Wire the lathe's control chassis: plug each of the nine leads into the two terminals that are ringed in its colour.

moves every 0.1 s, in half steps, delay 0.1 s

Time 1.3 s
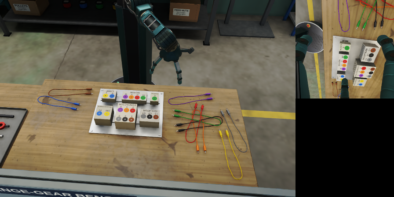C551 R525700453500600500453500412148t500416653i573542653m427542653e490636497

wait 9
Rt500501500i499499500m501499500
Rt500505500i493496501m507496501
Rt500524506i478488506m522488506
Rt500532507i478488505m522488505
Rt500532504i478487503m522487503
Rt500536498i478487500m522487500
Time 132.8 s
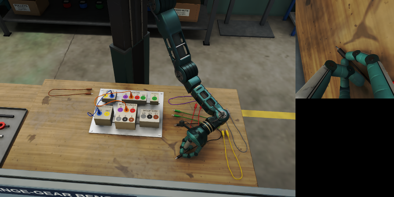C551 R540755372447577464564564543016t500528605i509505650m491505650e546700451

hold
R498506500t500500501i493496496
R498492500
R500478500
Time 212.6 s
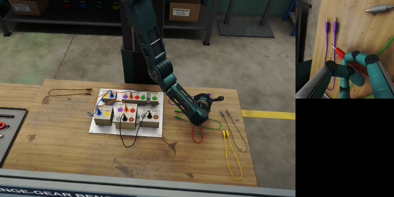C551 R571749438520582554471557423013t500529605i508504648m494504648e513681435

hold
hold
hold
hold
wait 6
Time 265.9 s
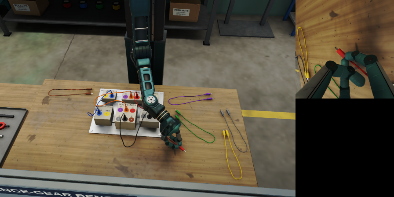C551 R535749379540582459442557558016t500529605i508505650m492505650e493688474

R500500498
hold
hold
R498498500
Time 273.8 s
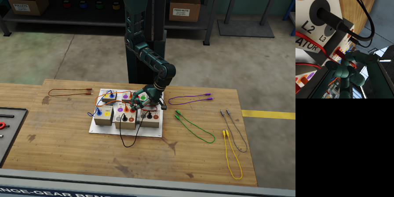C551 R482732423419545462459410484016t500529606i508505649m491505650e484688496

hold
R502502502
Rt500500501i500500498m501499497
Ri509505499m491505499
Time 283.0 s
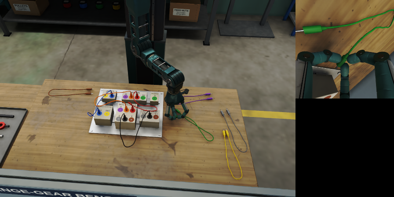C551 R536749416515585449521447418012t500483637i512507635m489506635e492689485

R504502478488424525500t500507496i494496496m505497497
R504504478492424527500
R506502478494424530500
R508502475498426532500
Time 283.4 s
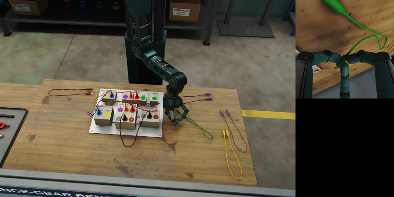C551 R537750411527585454568450447012t500483636i512507635m490506635e494689482

R508504475500426534500
R510504475502428536500
R510504473507430538500
R512504471509432539500
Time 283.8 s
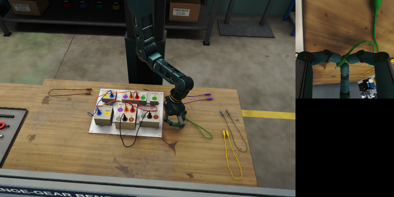C551 R539751407525592469595471492012t500483636i512507635m490506635e499688476

R515506463509436539500
R519510455508444536500
R522520442505468522500
R524530438501488508500
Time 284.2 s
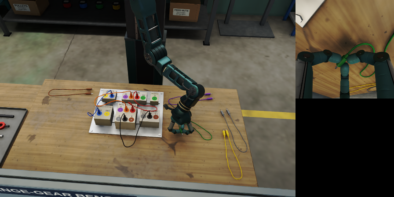C551 R542753398510598483594496533012t500483636i512507635m490506635e509684465

R515530453
R506524476
R501514492
Rt500505497i497498498m502498498
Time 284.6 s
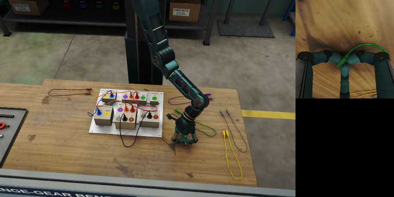C551 R545758390509598483594497535012t500483636i512507635m490506635e517678454

Ri497498498
hold
Rt500504498m502499499
Rt500501499i499499499m501500499
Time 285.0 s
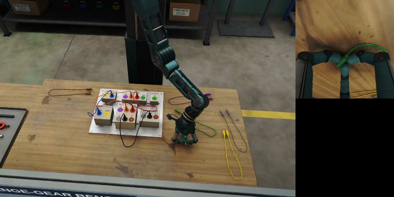C551 R545758390509598483594497535012t500483636i512507635m490506635e517678454

Rt500499500i501500500m499500500
R500498502t500499500i501501500m499501500
Rt500498500i502501500m498501500
Rt500498499i502501500m497502500
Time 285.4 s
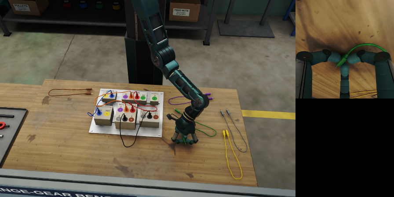C551 R545758390509598483594497535015t500481637i513508636m489507635e517678454

Rt500495499i505503500m493504500
Rt500490501i510506501m489507501
Rt500488501i512507501m487508501
Rt500492500
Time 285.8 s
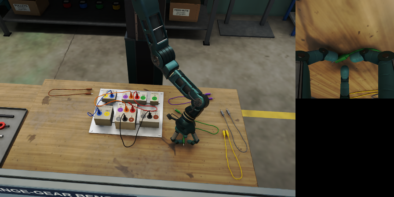C551 R545758390509598483594497535032t500473637i520512636m480512636e517678454

hold
Ri504502500
R500496500
R500476500
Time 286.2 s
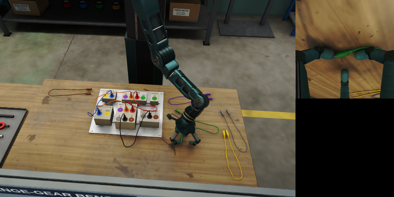C551 R545758390509598483594497535047t500467637i527516636m473516636e517678454

R500454500500500502500
R500438500
R498438500i499500500
R498458500
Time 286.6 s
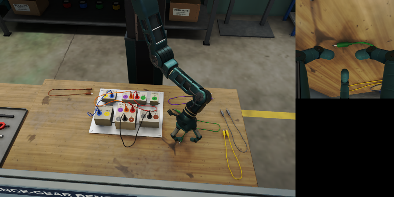C551 R545748390509598483594498535048t500467637i529517636m473516636e516680456

hold
hold
hold
hold
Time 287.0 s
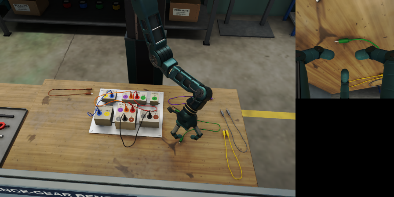C551 R545745390509598483594498535048t500467637i528516636m473516636e515680457

hold
Rt500515504i492495504m508495504
Rt500508510
Rt500516502i492495504m508495504
Rt500525488i492495503m508495503
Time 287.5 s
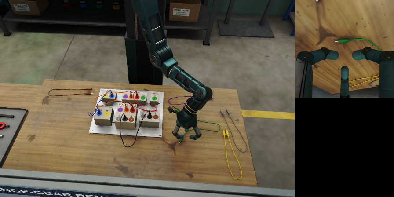C551 R545745390509598483594498535032t500477644i522513640m479512640e515680457

Rt500525487i492495502m508495502
Rt500523485i491495502m509495502
Rt500520483i491495502m508495502
Rt500518483i495497503m504498503
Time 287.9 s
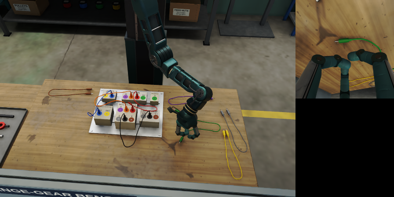C551 R545745390509598483594498535008t500508627i513507644m488507643e515680457

Rt500516484i500500504m500500504
Rt500512489i503502505m497502505
Ri504503505m496502505
Ri504502504m496502504
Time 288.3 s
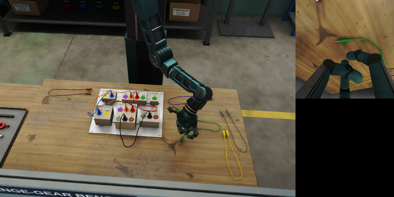C551 R545745390509598483594498535020t500528608i512507649m488507649e515680457

R500498502
R502488504500498502500
R503478508499494508500t500500498
R503480518492484525500m499500501
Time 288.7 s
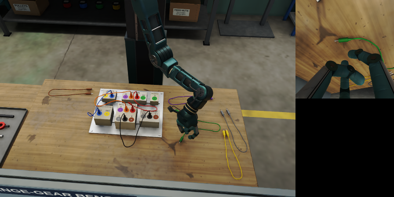C551 R545743390508598483593499536026t500529607i515509652m485509652e515680457

R506490526487472541500
R508498530481464551500
R510500527479460552500
R508504528477456550500t500500501
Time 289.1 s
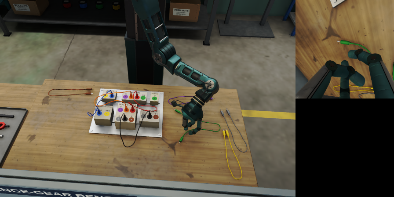C551 R545741395484594471580530552026t500529605i515509652m484509653e519681462

R504506526477454548500
R502516524479458540500
R500524522482464531500t500500501
R497528510489478519500
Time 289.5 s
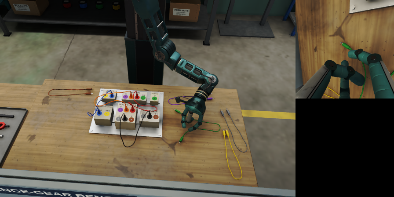C551 R546743400468580450547560565027t500529606i515509652m484509653e519682470

R496528498
R498518494
hold
hold
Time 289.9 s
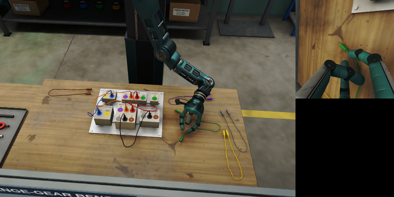C551 R545747400467576445539564566027t500530607i515509652m484509653e520682471

hold
hold
hold
hold
hold
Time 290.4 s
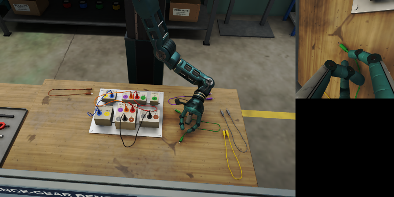C551 R545747400467577445539564566027t500530607i515509652m484509653e520682471

hold
hold
hold
hold
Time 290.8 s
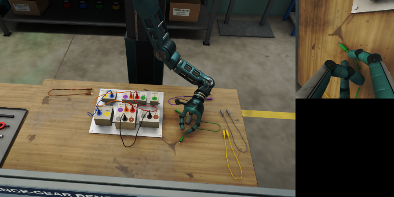C551 R545747400467577445539564566026t500529607i515509652m484509653e520682471

hold
R495510490
R491520481
R489526479498500500500
R489526483
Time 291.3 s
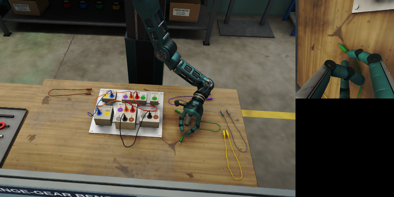C551 R544749398467577445539564566027t500530607i515509652m484509653e522681469

R493524486
R495520492
R498514496
R498510498
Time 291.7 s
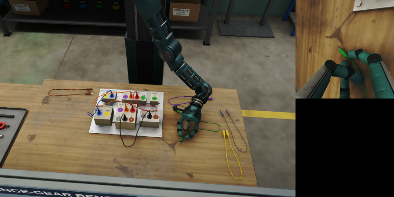C551 R543754395467576444539565565026t500529607i515509652m485509652e526678465

R496510500i502501502m498501501
Ri503502503m496502502
Ri504502503m494504503
Ri506504504m492505504
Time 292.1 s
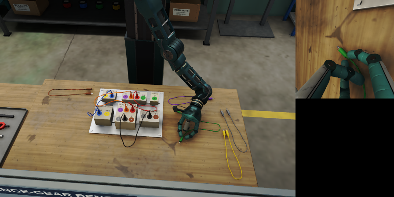C551 R543754395467576444539565565024t500530607i513508651m486508651e528677463

Ri508505504m491505504
Ri510506504m490506504
Ri493496499m507496500
Ri488493493m512493493
hold
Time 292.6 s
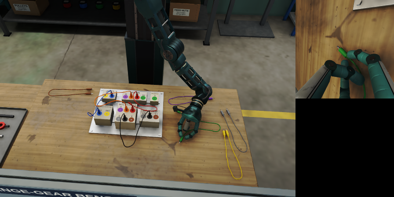C551 R543754395467576444539565565023t500530607i513507652m487508652e528677463

Ri494497496m505498496
Ri496498498m503499498
Rt500500498m503499499
Rm503499499
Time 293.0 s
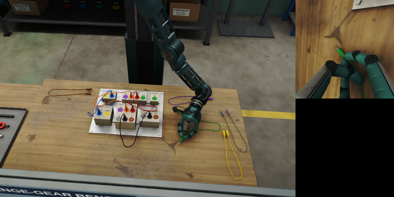C551 R543755395467576444539565565016t500529607i508505649m491505649e528677463

R498502500
hold
hold
hold
Re483520511
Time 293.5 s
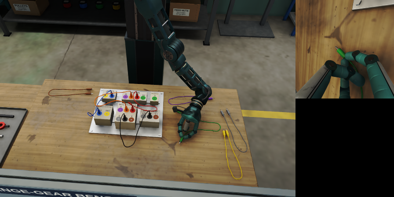C551 R543755395467576444539565565016t500529605i509505650m491505649e528677463

Re469538518
Re467544520
R498502500e473538516
Re481532511
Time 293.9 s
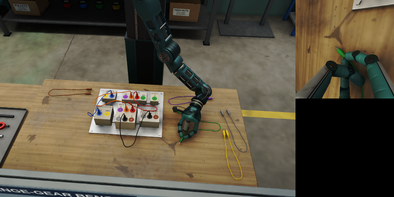C551 R543755395467576444539565565017t500529605i509505650m491505650e524683466

hold
hold
hold
hold
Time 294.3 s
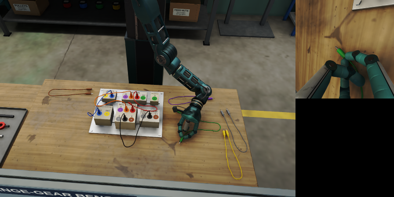C551 R543755395467576444539565565017t500529605i509505650m491505650e521687468

R498504500t500500502
R498508500i494496497
R496512498502500498500t500500499i492496495
hold
Ri493496496
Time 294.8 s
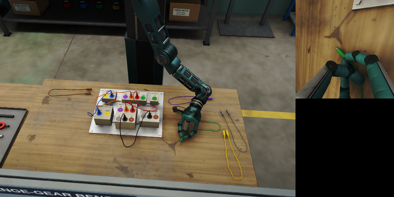C551 R543755395467576444540565565016t500529606i508505649m491505649e522687467

R496496500
R498482500t500500501m502499500
R498468500m504498498
R500462502t500500502i494497496m507496496
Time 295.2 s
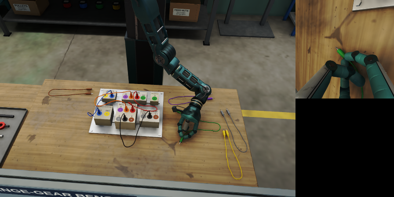C551 R542754395468577445540564566016t500529605i506504649m490506650e519688469

R498474502i493497496m509495495
Rm510494494
Ri492496495m510494493
Rt500500498i492496495m510494493
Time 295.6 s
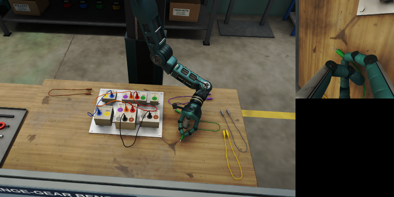C551 R542749395468577445540564566015t500529607i506504649m491505650e517689470

hold
hold
hold
Rt500500501
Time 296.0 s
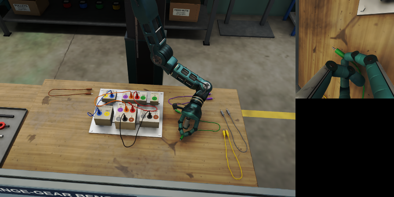C551 R542749395467577445540564566014t500529605i506504649m492504649e517689470

hold
Rt500500502
hold
hold
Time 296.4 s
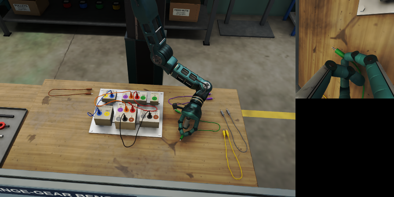C551 R542749395468577445540564566014t500530606i507504649m492504649e517689470

hold
hold
hold
hold
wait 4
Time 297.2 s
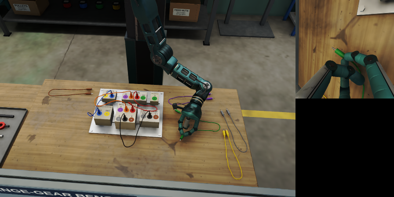C551 R542749395468577445540564566014t500530607i506504649m492504649e517689470

hold
hold
hold
hold
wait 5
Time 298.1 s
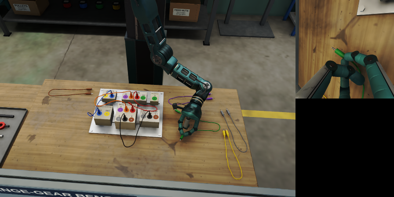C551 R542749395468577445540564566014t500530607i506504649m492504649e517689470

hold
hold
hold
hold
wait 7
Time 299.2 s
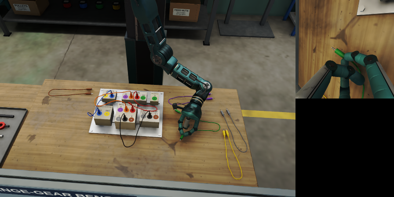C551 R542749395468577445540564566014t500530607i506504649m492504649e517689470

hold
hold
hold
hold
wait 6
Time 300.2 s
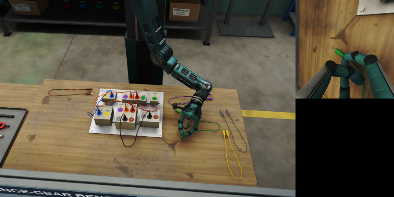C551 R542749395468577445540564566014t500530607i506504649m492504649e517689470

hold
hold
hold
hold
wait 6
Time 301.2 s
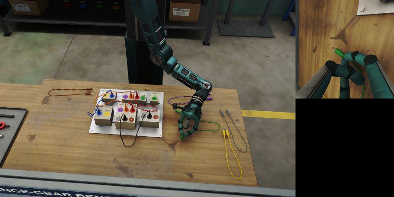C551 R542749395468577445540564566014t500530607i506504649m492504649e517689470

hold
hold
hold
hold
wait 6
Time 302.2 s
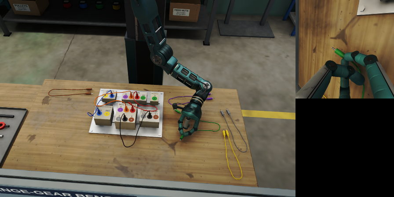C551 R542749395468577445540564566014t500530607i506504649m492504649e517689470

hold
hold
hold
hold
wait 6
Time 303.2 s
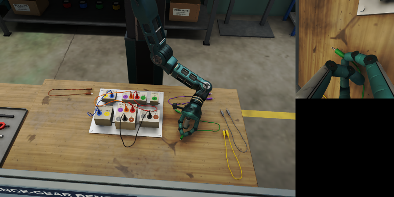C551 R542749395468577445540564566014t500530607i506504649m492504649e517689470

hold
hold
hold
hold
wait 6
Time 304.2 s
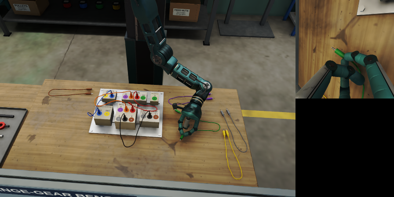C551 R542749395468577445540564566014t500530607i506504649m492504649e517689470

hold
hold
hold
hold
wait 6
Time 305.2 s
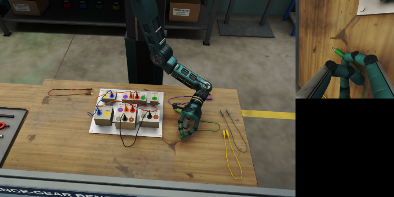C551 R542749395468577445540564566014t500530607i506504649m492504649e517689470

hold
hold
hold
hold
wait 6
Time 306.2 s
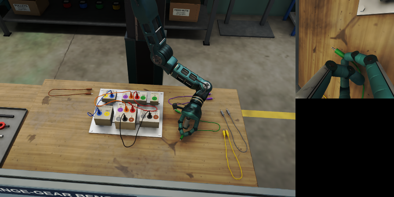C551 R542749395468577445540564566014t500530607i506504649m492504649e517689470

hold
hold
hold
hold
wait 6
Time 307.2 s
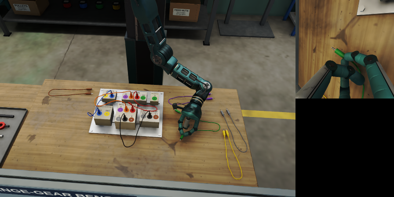C551 R542749395468577445540564566014t500530607i506504649m492504649e517689470

hold
hold
hold
hold
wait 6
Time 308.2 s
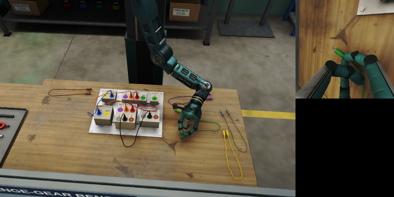C551 R542749395468577445540564566014t500530607i506504649m492504649e517689470

hold
hold
hold
hold
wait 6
